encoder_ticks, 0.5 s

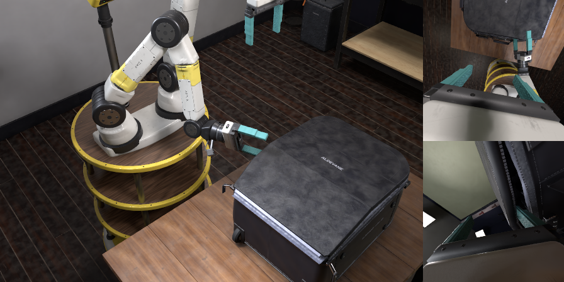R joints -62 43 -30 139 14 -79 -62, 592 148 315, 92 40 0, -12 27 -95, 110. L joints 4 0 -1 70 -10 109 -9, 433 277 617, 0 0 -100, 0 -100 0, 110. Camera 1351 -655 1333, -59 45 -67, 63 77 -4
1345,2537,1706,3627,2202,1145,1341,110,2097,2045,2034,2848,1939,3285,1948,110

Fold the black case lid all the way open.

1441,2627,1716,3604,2113,899,1471,71,2097,2044,2034,2849,1938,3285,1949,110
